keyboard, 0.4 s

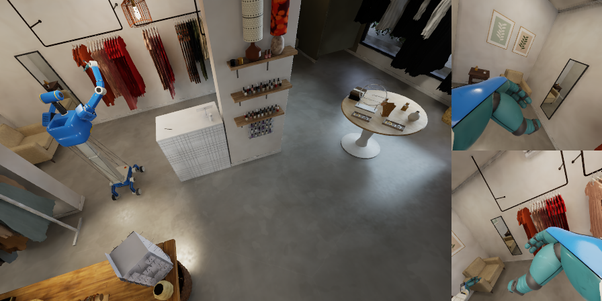R -1935 913 2369, -89 43 -15, -17 0 99, 74, tips 15 2 124, 21 92 126, 4 91 126. L -2630 1256 2350, -17 42 89, 98 0 19, 37, tips 15 -21 124, 22 -73 126, 4 -73 125. Base. Camera 2783, -10 75 65, 99 13 0

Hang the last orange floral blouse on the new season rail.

B 128 12 -10.4
